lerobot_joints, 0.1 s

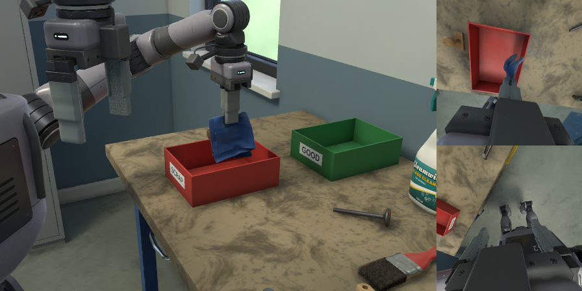R joints 151 -9 -112 61 -24 99 -118, 337 56 305, 0 0 -100, 0 -100 0, 94. L joints 143 72 -120 92 105 -110 62, 384 464 176, 1 1 -100, 70 -72 0, 4. Torso joints 317. Camera 644 -379 485, -30 87 -39, 95 32 0
{"right_j1.pos": 150.7, "right_j2.pos": -8.5, "right_j3.pos": -111.6, "right_j4.pos": 60.5, "right_j5.pos": -24.3, "right_j6.pos": 99.4, "right_j7.pos": -117.7, "right_grip.pos": 100, "left_j1.pos": 143.5, "left_j2.pos": 72.0, "left_j3.pos": -120.4, "left_j4.pos": 91.9, "left_j5.pos": 105.4, "left_j6.pos": -110.4, "left_j7.pos": 62.4, "left_grip.pos": 4, "t1.pos": 317.2}

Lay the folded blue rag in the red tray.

{"right_j1.pos": 150.7, "right_j2.pos": -8.6, "right_j3.pos": -111.6, "right_j4.pos": 60.5, "right_j5.pos": -24.3, "right_j6.pos": 99.4, "right_j7.pos": -117.7, "right_grip.pos": 100, "left_j1.pos": 141.5, "left_j2.pos": 74.1, "left_j3.pos": -120.7, "left_j4.pos": 94.4, "left_j5.pos": 104.0, "left_j6.pos": -108.1, "left_j7.pos": 63.0, "left_grip.pos": 0, "t1.pos": 317.1}
